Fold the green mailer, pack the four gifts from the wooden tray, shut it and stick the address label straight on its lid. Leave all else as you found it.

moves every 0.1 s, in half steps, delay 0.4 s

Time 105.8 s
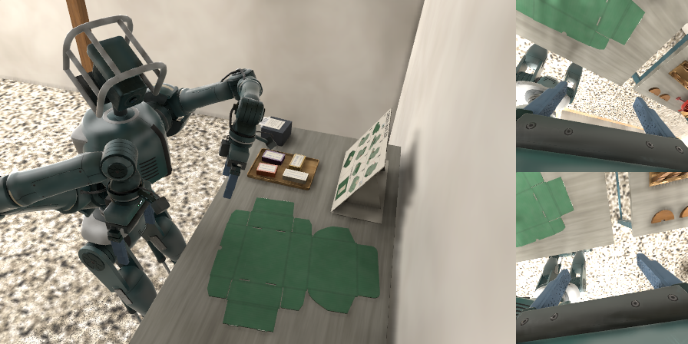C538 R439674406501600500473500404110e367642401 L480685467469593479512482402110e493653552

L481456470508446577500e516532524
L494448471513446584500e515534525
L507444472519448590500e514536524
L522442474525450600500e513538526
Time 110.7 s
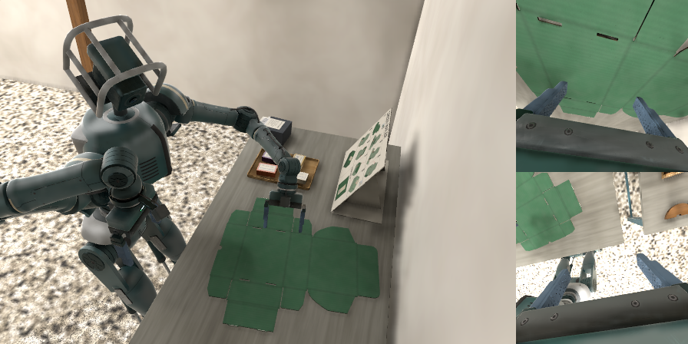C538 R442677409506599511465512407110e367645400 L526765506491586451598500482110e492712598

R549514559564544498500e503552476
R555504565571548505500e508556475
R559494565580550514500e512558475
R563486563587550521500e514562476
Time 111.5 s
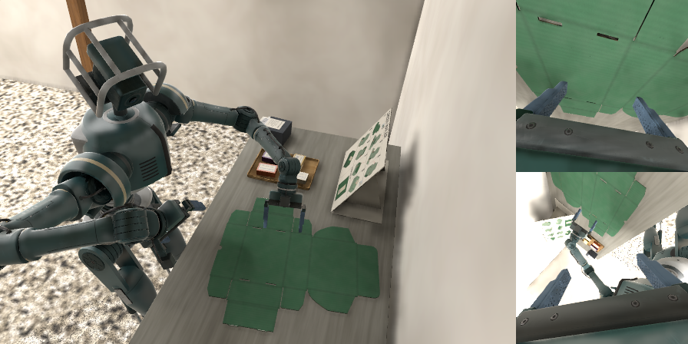C538 R462683432535559573425564484110e368663391 L526765506491586451598500482110e492711598

R577490531609530576500
R579508531610522585500e553562489 Le500498500
R579526535607516593500e560554493
R577546543603512600500e562552497
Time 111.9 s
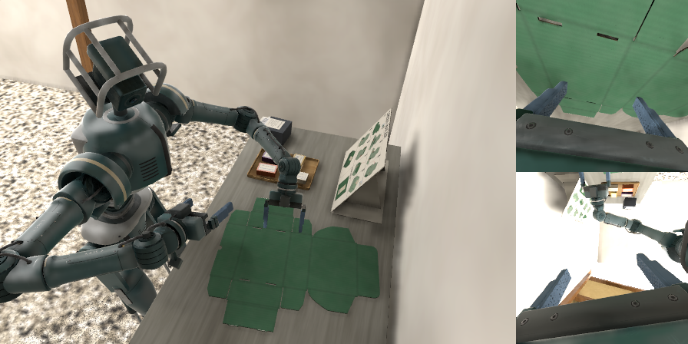C538 R477678443550512585414519548110e374678386 L526765506491586451598500482110e492712598

R571574553598508606500e567546500
R561592559580508600500
R545608566563510598500
R526622574550510597500
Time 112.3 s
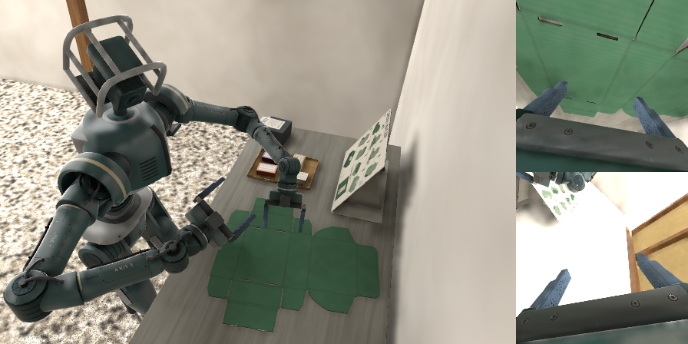C538 R494681451566485573443426536110e385691384 L526765506491586451598500482110e492711598

R505632582536508596500
R480636586524506593500
R458630580512504586500
R441622569502502580500e560508521
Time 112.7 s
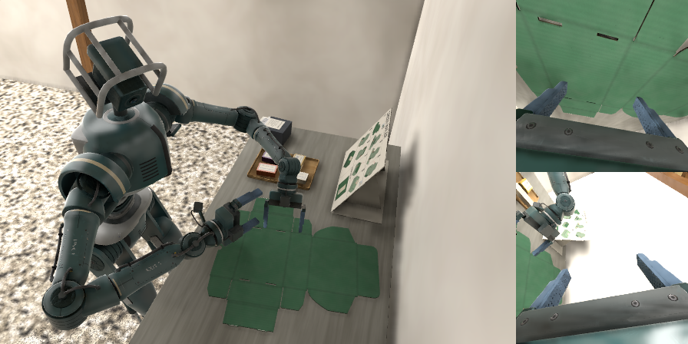C538 R506703465578501563515402484110e400700385 L526765506491587451598500482110e492712598

R430612556492498572500e557500522
R425600541484496563500e553494520
R420586530481496556500e549494519
R422572519480496551500e543494518
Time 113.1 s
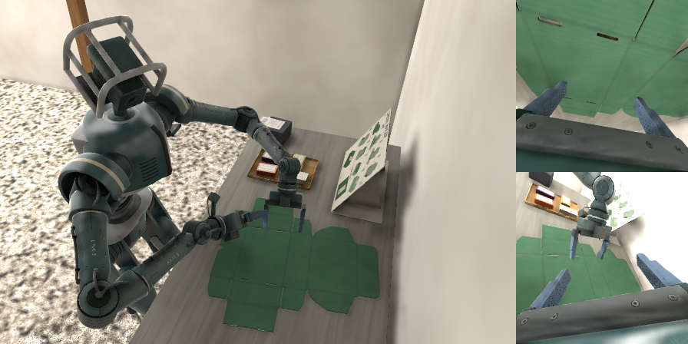C538 R500732483566542563571437468110e415705389 L526765506491587451598500482110e492712598

R424560511478494545500e538496518
R431548503479494536500e532496517
R443536499481496528500e525496512
R454526496484496523500e522496513
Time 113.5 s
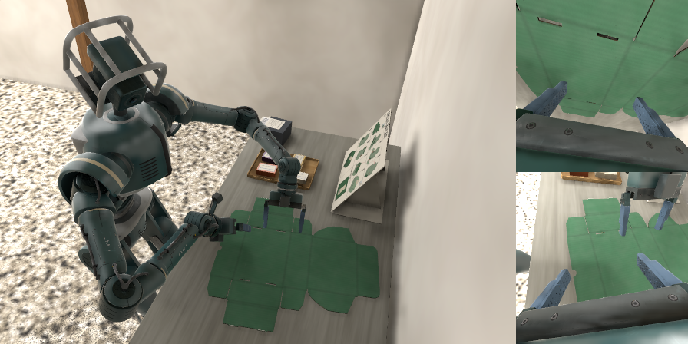C538 R482753491537573557593473475110e426705393 L526766506491586451598500482110e492712598

R465518496490496517500e516496509
R481510496494498510500
R492504498
hold
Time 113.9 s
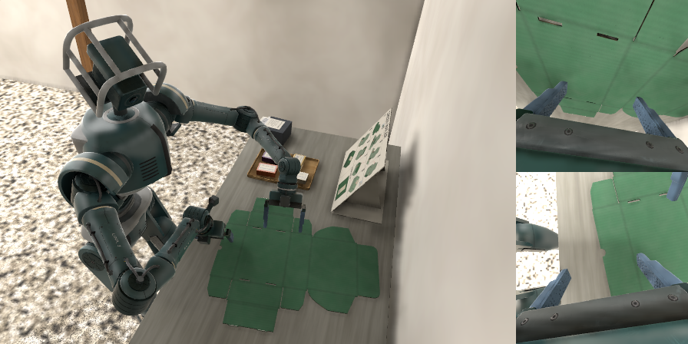C538 R468762492514588545598494481110e433704397 L526765506491586451598500482110e492711598

hold
R500500504497500501460 L500504500500500500490
R506502522483500502460 L501526498
R512506542469500505460 L502548497
R517508554463500508460 L504560498502500501500
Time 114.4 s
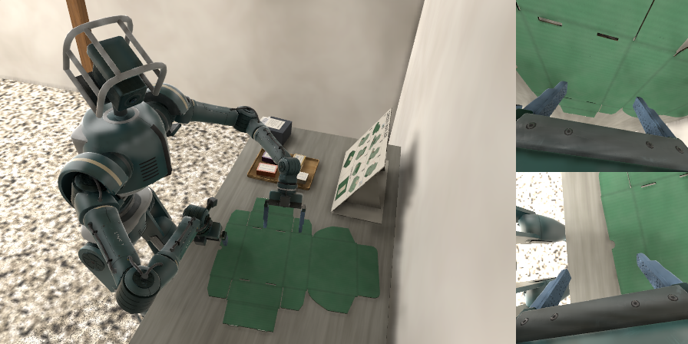C538 R464764491508591542598500482110e436704398 L526765506491586451598500482110e492711598

R516508551463500508460 L505556496
R514506550462502505460 L500542496
R514506548465502505460 L500528500
R510502531479500504460 L499524502
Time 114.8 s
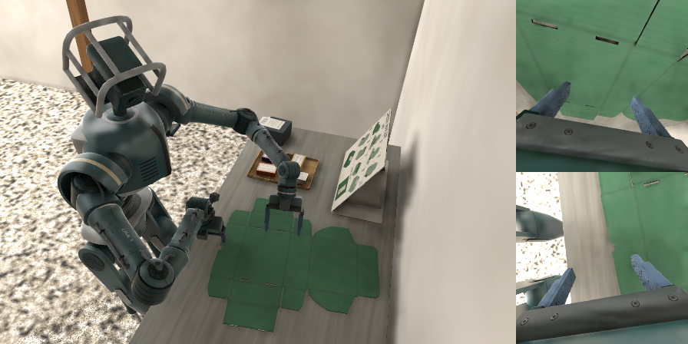C538 R465765496506595531598500482089e446704406 L526771505491586451598500482100e492714596

R503500511493500500460 L500522500
R500500500500500500460
R501502498502500501465 L500516500
hold
